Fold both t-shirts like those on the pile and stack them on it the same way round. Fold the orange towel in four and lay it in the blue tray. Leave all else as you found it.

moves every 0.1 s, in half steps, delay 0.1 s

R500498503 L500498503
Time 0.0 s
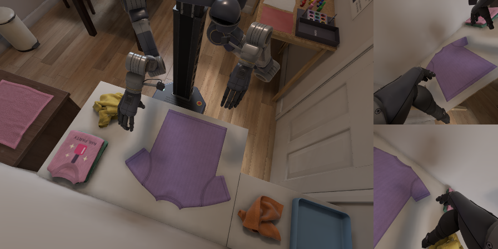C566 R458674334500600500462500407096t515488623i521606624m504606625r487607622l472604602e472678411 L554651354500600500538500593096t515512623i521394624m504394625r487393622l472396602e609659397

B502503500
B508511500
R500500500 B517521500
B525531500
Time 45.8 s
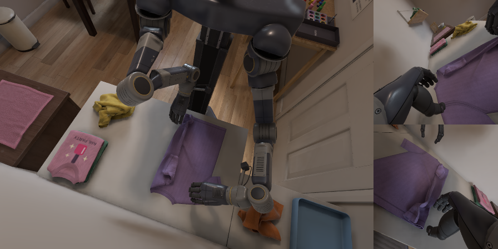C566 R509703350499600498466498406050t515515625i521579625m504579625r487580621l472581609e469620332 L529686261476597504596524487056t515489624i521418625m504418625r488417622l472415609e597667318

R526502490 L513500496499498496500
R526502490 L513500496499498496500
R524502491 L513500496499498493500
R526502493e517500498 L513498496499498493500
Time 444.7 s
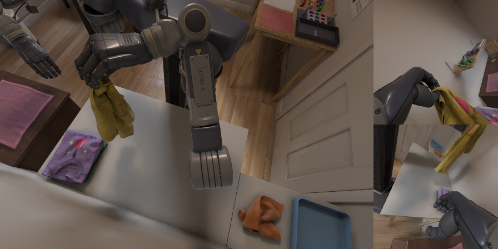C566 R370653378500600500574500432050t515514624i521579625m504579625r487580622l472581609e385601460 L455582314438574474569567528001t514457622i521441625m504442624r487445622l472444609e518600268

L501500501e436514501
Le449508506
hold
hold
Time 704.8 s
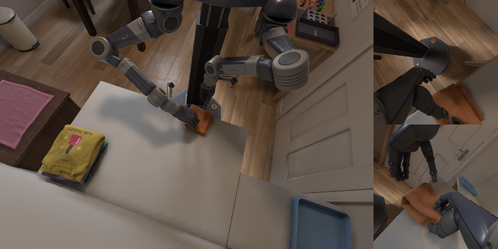C566 R518704347518598495596481479036t515524624i521574625m504575625r487571622l472573609e422643398 L539699368478576439474435429090t515506625i521401626m504401625r488400622l473402606e583597339

R493452507t500497500i500501500m500501500r500501500l500501500e489470502 L496512498m500499500
R484434509t500495500i500502500m500502500r500505500l500505500e483458511 L497512500497500503500t500501500i500499500m500499500r500499500
R470432511501502501500t500491500i500507500m500506500r500511500l500510500e479456525 L497512500496500501500t500501500m500499500
R457440515501504504500t500495500i500504500m500503500r500507500l500507500 L497512500496500501500t500501500i500499500m500498500r500498500l500499499
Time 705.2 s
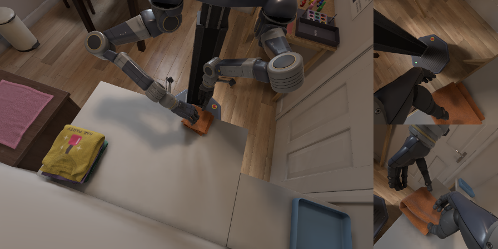C566 R515693349518598495596481478041t515520624i521575625m504576625r487574622l472576609e419634401 L538701368477574436475432431093t515507624i521399626m504399625r488399622l472399604e581600339

R444450513503504506500t500494500i500505500m500505500r500506500l500506500 L496512498
R436460510503504506500m500503500 L496512498499500501500t500501500i500499500
R432470508503504506500r500503500l500503500e488474555 L496512498497498503500l500501501
R429478505503504506500t500498500i500501500m500501500e490480555 L497512500496498501500t500501500i500499500m500499500r500499499
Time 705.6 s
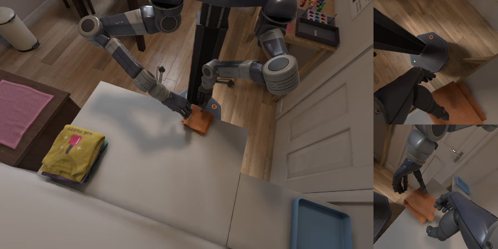C566 R502683351514599496596485475053t515513624i521581625m504581625r487581622l472584609e415628413 L537704367477572435476431432095t515508624i521398625m504398625r488398622l472399604e579602339

R425486504503504506500i500501500m500501500e495484551 L497510500t500501500l500499500
R430492504501502504500e498490545 L496510498499500501500r500499500
R457496504 L499508499499500501500
hold
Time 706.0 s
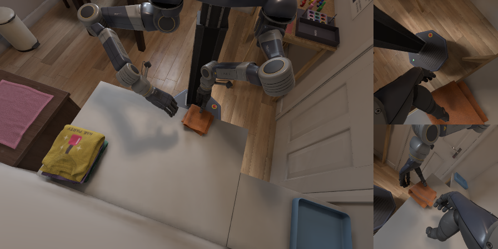C566 R486680351511599497595488473055t515512624i521582625m504582625r487582622l472585609e414626422 L536706366477571433477429433096t515509624i521397625m504397625r488396622l472399604e577604339

hold
hold
L494502487494506503500
L486506475488512505500t500498501i500501500r500502500l500501500e501508499
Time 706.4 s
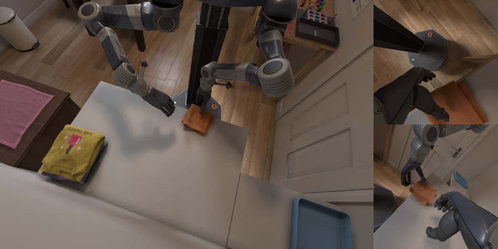C566 R486680351511599497596489473055t515512624i521582625m504582625r487583622l472585609e414626422 L536707366477570433476429434096t515509624i521397625m504397625r488396622l472399604e577604339

L486504472486508505500m500502500e503512497
L491496476487502506500t500495500i500504500m500504500r500503500l500503502e499504501
L495488486488500505500i500505500m500505500r500504500e497492500
L497482494491500502500t500493500i500508500m500508500r500508500l500504502
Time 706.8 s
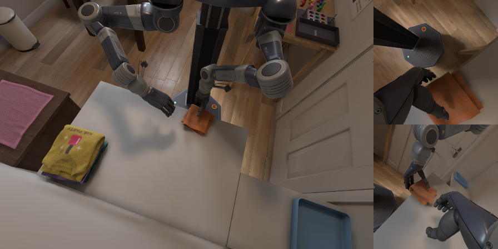C566 R486680351511599497596489473055t515512624i521582625m504582625r487583622l472585609e414626422 L532707359471562428476422442089t515505625i521401625m504400625r488399622l473403606e577605339

L501480501494500503500i500505500m500505500r500504500l500502501
L504480504494500503500t500492500i500507500m500508500r500507500l500505502
L503480503494500503500t500496500m500505500r500509500
L501482501t500496500i500505500m500505500r500504500l500504501
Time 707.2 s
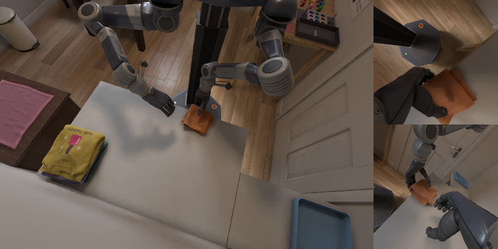C566 R486681352511599497596489473055t515512624i521582625m504582625r487583622l472585609e414626422 L532702359470558425477419446073t515497625i521410625m504409625r488408622l473407608e577603339

L501488501499500501500t500496500i500504500m500505500r500504500l500504501
Lr500503500l500503501
Lm500501500r500507500l500506501
Lt501493500i500504500m500502500r500506500l500506500
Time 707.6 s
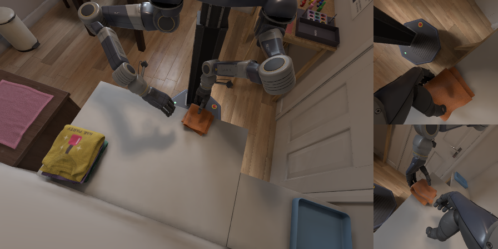C566 R486681351511599497596489473055t515512624i521582625m504582625r487583622l472585609e414626422 L532700359469557424478418447064t515493625i521414625m504414625r488414622l473412609e577602339

Lt500496500m500504500r500503500l500503500
Lt500499500i500501500m500501500r500503500l500502500
Lt500493500i500505500m500503500r500504500l500504500
Lt500498500i500501500m500501500
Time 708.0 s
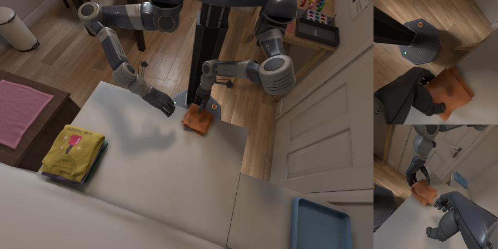C566 R486680351511599497596489473055t515512624i521582625m504582625r487583622l472585609e414626422 L532700359469557424478418447055t515488625i520418625m504417625r488420622l473419609e577602339

L501504501t500492500i500504500m500503500r500503500
L503506503t500496500i501505500m500505500r500503500l500502500
L503506503m500505500
L503506503t500496500i500505500m500505500r500505500l500504500
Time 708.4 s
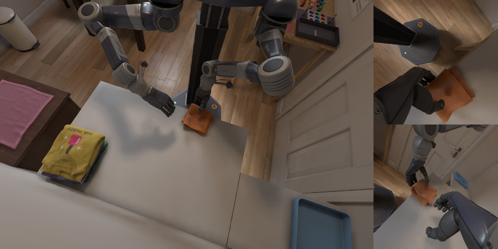C566 R486680351511599497596489473055t515512624i521582625m504582625r487583622l472585609e414626422 L532701359469557424478418447044t515482625i521424626m504422625r488424622l473422609e577603339

L501506501i500505500m500505500l500504500
L501506501t500496500i500505500m500505500r500505500l500504500
L503506503t500496500i500505500m500505500r500505500l500504500
L504506504t500495500i500505500m500505500r500505500l500504500
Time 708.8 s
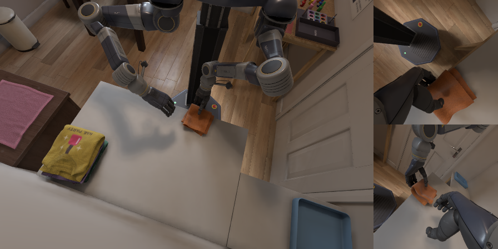C566 R486681351511599497596489473055t515512624i521582625m504582625r487583622l472585609e414626422 L532703360469557424478418447033t515477625i521430626m504428625r488430622l473427609e576605339

L503504506t500495500i500506500m500505500r500505500l500504500
L503504506t500495500i500506500m500505500r500506500l500505500
L504506504t500495500i500506500m500505500r500506500l500505500
L504506504t500495500m500505500l500505500
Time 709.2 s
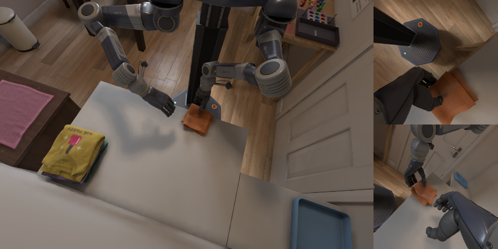C566 R486680352511599497596489473055t515512624i521582625m504582625r487583622l472585609e414626422 L533704360469557424478418447020t515471625i521437626m504435625r488437622l473433609e576606339

Lt500497499m500501499r500505500l500507500
L503500503t500490497i500506498m500503499r500505500l500507500
Lt501485495i499509497m500504499
Lt501484495i499509497m500505499
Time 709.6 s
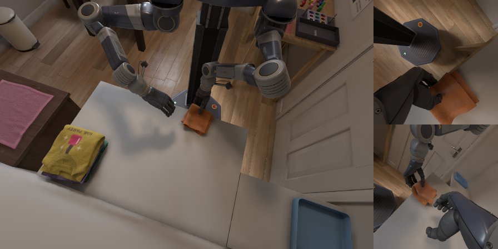C566 R486681351511599497596489473055t515512624i521582625m504582625r487583622l472585609e414626422 L533705361469557424478418447010t515465623i521441625m504438625r488443622l473441609e576606339

hold
Li500508498r500501500l500501500
Lr500502500
Lt502487495i500509497m500503499l500502500
Lt501486495
hold
Lm500503499
hold
Lr500501499
L501496501i499509497
L501480501
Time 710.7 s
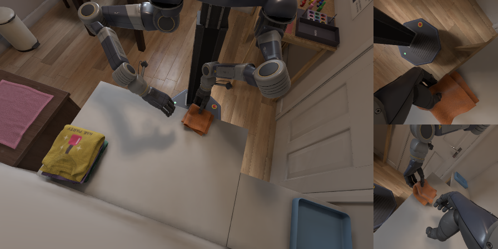C566 R486681351511599497596489473055t515512624i521582625m504582625r487583622l472585609e414626422 L533705361469557424478418447008t515464623i521442625m504440624r488444622l473443609e576606339

L501464501
L503456503
L501456501500498500500r500501500e508460506
L500456497500496500500
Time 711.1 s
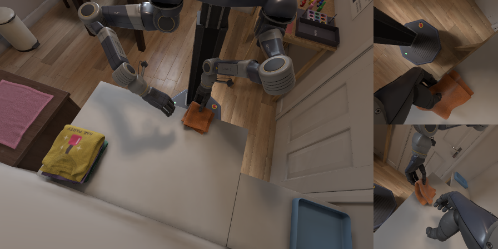C566 R486681351511599497596489473055t515512624i521582625m504582625r487583622l472585609e414626422 L533697361469558424478418447008t515464623i521442625m504440624r488444622l473443609e578599339

L500456494500494500500
L502458490501494499500
L501460489501494499500
L502476493
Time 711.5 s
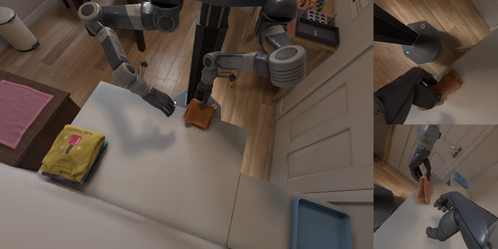C566 R486681351511599497596489473055t515512624i521582625m504582625r487583622l472585609e414626422 L533688359473559424480419445008t515464623i521442625m504440624r488445622l473443609e582591341

L501492499
hold
hold
hold
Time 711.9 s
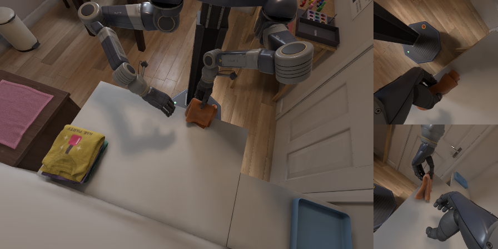C566 R486681351511599497596489473055t515512624i521582625m504582625r487583622l472585609e414626422 L533686358474559423480419445008t515464623i521442625m504440624r488445622l473443609e583591341

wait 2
L508476488499498501500
L513454472e555486501
L517448465499498501500e572492499
L519450464e574500501
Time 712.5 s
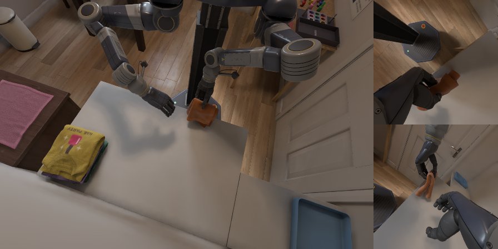C566 R485681352511599497596489473055t515512624i521582625m504582625r487583622l472585609e414626422 L534680354474558423481419445008t515464623i521442625m504440624r488444622l473443609e593588341

L519454458497496500500e569504502
L520460454e565514503
L523472452497496500500e564510504
L527484446e558502510
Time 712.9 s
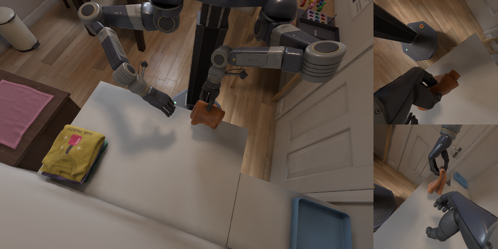C566 R486680352511599497596489473055t515512624i521582625m504582625r487583622l472585609e414626422 L538670345476558422482418445008t515464623i521442625m504440624r488445622l473443609e608590342

L528490445496498501500e553496514
L529492443496496501500e549496515
L529492446e546500515
L529492446499498501500e542498516
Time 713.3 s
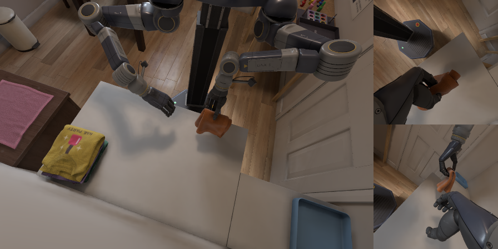C566 R486681351511599497596489473055t515512624i521582625m504582625r487583622l472585609e414626422 L545668332478556420484417446008t515464623i521442625m504440624r488445622l473443609e618589345

L531494445499498501500
L531494445497496500500m500503499
L529496446
L531496445499498501500
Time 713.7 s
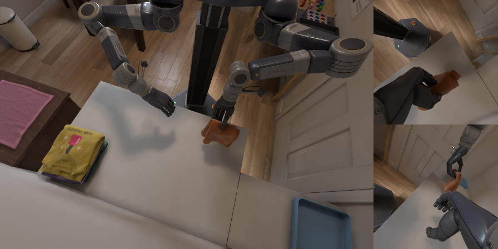C566 R486680351511599497596489473055t515512624i521582625m504582625r487583622l472585609e414626422 L551667320479555419485417447007t515464623i521442625m504441624r488445622l473443609e626590348

L532496446499498501500e534526510
L532494446497498500500e531532507
L532496446497498500500
L532496446497498500500
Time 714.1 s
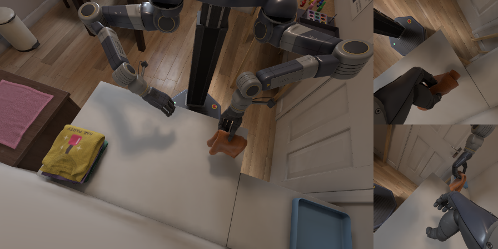C566 R486680351511599497596489473055t515512624i521582625m504582625r487583622l472585609e414626422 L558666307480554419486416447007t515464623i521442625m504441624r488445622l473443609e633595351

L532496446499498501500
L532496446499496501500
L534498448e510506505
L534500448497498500500e504506502
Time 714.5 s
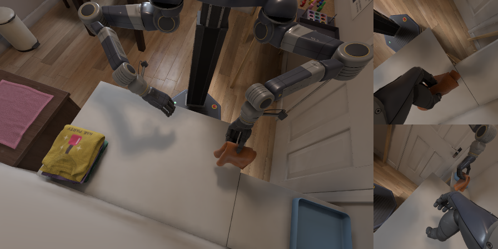C566 R486680351511599497596489473055t515512624i521582625m504582625r487583622l472585609e414626422 L565666295481554418488416448007t515464623i521442625m504441624r488445622l473443609e636597352

L534498445e507510502
L531498450497498500500e501510499
L520498471
hold
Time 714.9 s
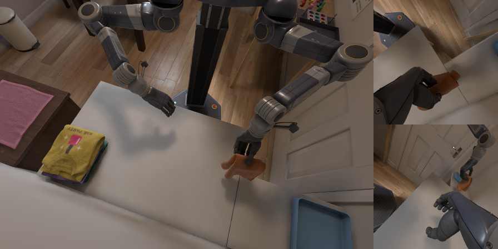C566 R486681351511599497596489473055t515512624i521582625m504582625r487583622l472585609e414626422 L572666284482553417488415449007t515464623i521442625m504441624r488445622l473443609e637598352

hold
hold
hold
L501498501
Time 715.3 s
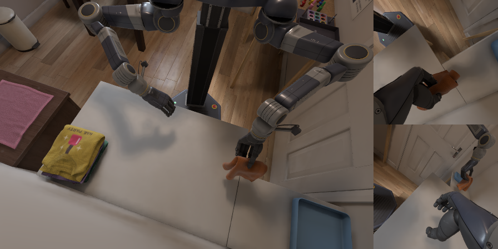C566 R486680352511599497596489473055t515512624i521582625m504582625r487583622l472585609e414626422 L572666283482552417488415449007t515464623i521442625m504441624r488445622l473443609e637598352

hold
L501496501
hold
L500498503
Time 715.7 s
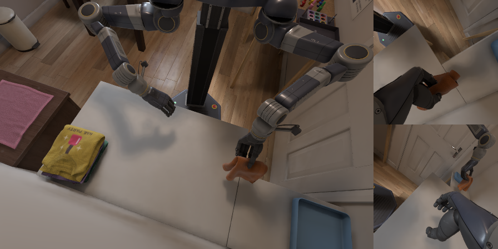C566 R486680351511599497596489473055t515512624i521582625m504582625r487583622l472585609e414626422 L572666283482552417488415449007t515464623i521442625m504441624r488445622l473443609e637598352

hold
hold
hold
B500502500
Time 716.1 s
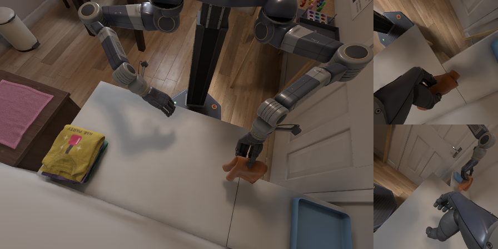C566 R486680351511599497596489473055t515512624i521582625m504582625r487583622l472585609e414626422 L572666283482552417488415449007t515464623i521442625m504441624r488445622l473443609e637598352

B502507499
B505517497
L506500500501500501500 B507527495
B509537493
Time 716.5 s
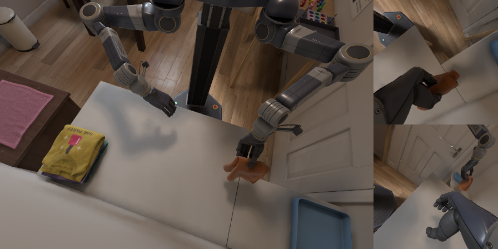C566 R489681350511599497595488472055t515512624i521582625m504582625r487583622l472585609e421626421 L575665282482552417488415449007t515464623i521442625m504441624r488445622l473443609e643599349

B512546492
B514553491
B515558489
B516561488
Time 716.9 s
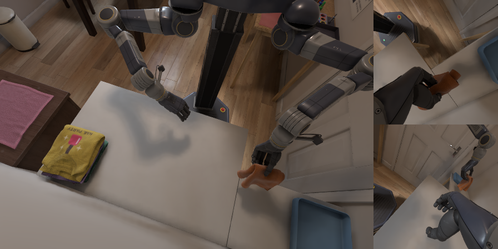C566 R508680344511599497595489470055t515512624i521582625m504582625r487583622l472585609e442626417 L592666274480553418487415449007t515464623i521442625m504441624r488445622l473443609e662599339

B517563488
B517564489
B517563489
B516560489
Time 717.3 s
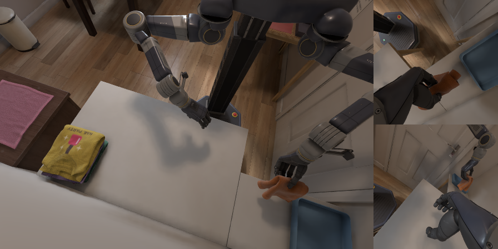C566 R532681336511599496594489466055t515512624i521582625m504582625r487583622l472585609e469626411 L613666262477553418485415449007t515464623i521442625m504441624r488445622l473443609e686599325

B514554490
B512548491
B511540492
B509532494
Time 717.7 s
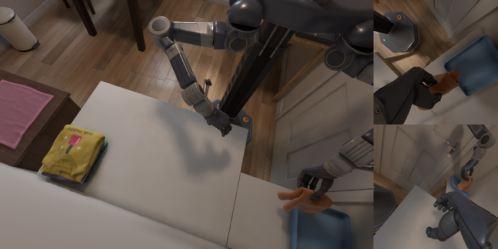C566 R552680328510599496593489464055t515512624i521582625m504582625r487583622l472585609e489626406 L631666252474553419484415450007t515464623i521442625m504441624r488445622l473443609e704598314

L496498501 B506522496
B502512498
hold
hold
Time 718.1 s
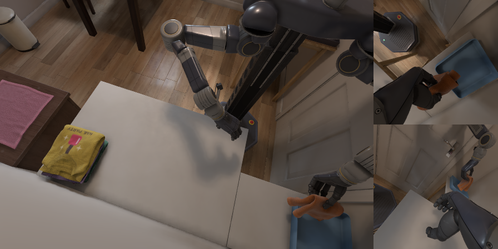C566 R559680325510599496592489463055t515512624i521582625m504582625r487583622l472585609e495626404 L638666248473553420483415450007t515464623i521442625m504441624r488445622l473443609e709598310

hold
hold
hold
hold
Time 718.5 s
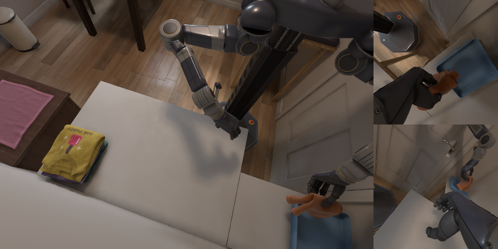C566 R558681326510599496592489463055t515512624i521582625m504582625r487583622l472585609e495626404 L636666249473553419483415450007t515464623i521442625m504441624r488445622l473443609e708599310

hold
hold
hold
hold
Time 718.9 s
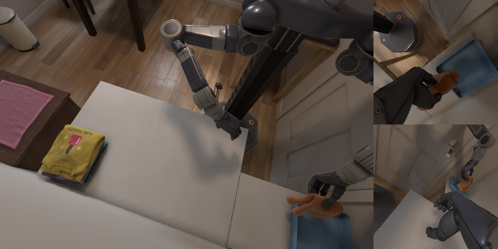C566 R558680326510599496592489463055t515512624i521582625m504582625r487583622l472585609e495626404 L637666249473553419483415450007t515464623i521442625m504441624r488445622l473443609e709599310

hold
hold
hold
hold
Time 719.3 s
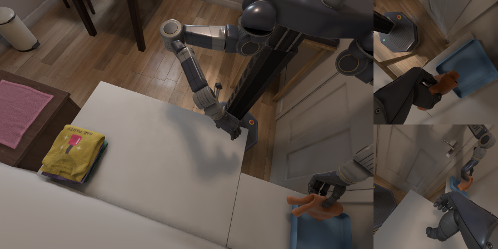C566 R558680326510599496592489463055t515512624i521582625m504582625r487583622l472585609e495626404 L637666249473553419483415450007t515464623i521442625m504441624r488445622l473443609e709599310

hold
hold
hold
hold
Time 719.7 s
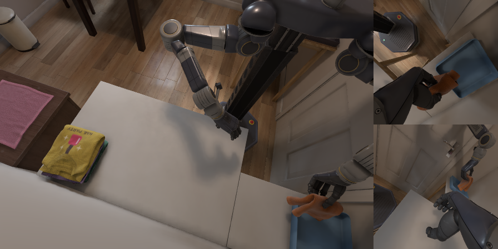C566 R558680326510599496592489463055t515512624i521582625m504582625r487583622l472585609e495626404 L637666249473553419483415450007t515464623i521442625m504441624r488445622l473443609e709599310

hold
hold
L509500481499500501500
L517500460496500501500
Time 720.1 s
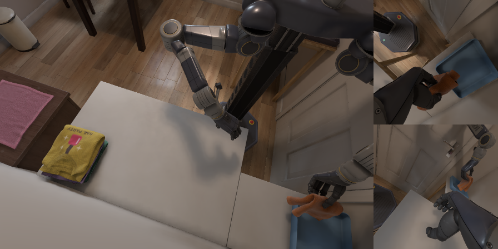C566 R558680326510599496592489463055t515512624i521582625m504582625r487583622l472585609e495626404 L637666248473553419483415450007t515464623i521442625m504441624r488445622l473443609e709599310

L521502451496500501500
L518502451496500501500
L519502453496502501500
L519502453494502503500t502485495e496512496
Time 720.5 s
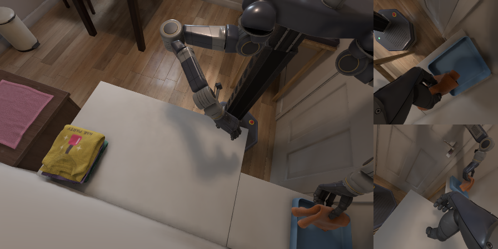C566 R558680326510599496592489463055t515512624i521582625m504582625r487583622l472585609e495626404 L641666237473550418484414452007t515464623i521442625m504441624r488445622l473443609e708603309

L520504454
L519506456496500501500
L522508456496500501500r500502500l499501500
L523510454496500501500
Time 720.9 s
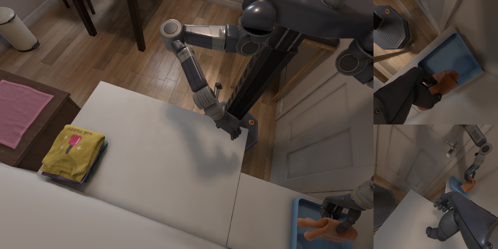C566 R558680326510599496592489463055t515512624i521582625m504582625r487583622l472585609e495626404 L645668227471547417485412455007t515464624i521442625m504441624r488445622l473443609e707606308

L522514456496500501500
L520516457496500501500
L517520460496500501500i500509497e483522491
L513526461496500501500e479524489
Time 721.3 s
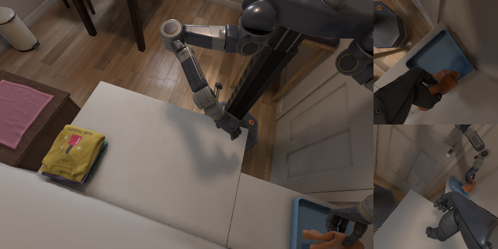C566 R558680326510599496592489463055t515512624i521582625m504582625r487583622l472585609e495626404 L650671216471545416485411457007t515464624i521442625m504441624r488446622l472444609e705612307

L509534468496500501500m500503499e479526489
L505542476494500503500
L502546485
L501544489496498501500
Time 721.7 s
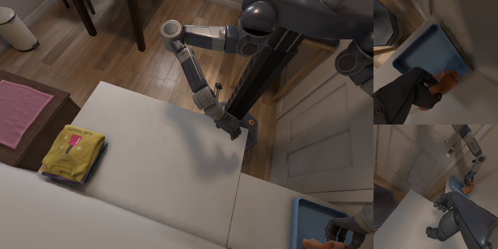C566 R558680326510599496592489463055t515512624i521582625m504582625r487583622l472585609e495626404 L651679209470542414486409460007t515464624i521442625m504441624r488446622l472444609e701618305

L500528494i499509497
hold
hold
L501498504
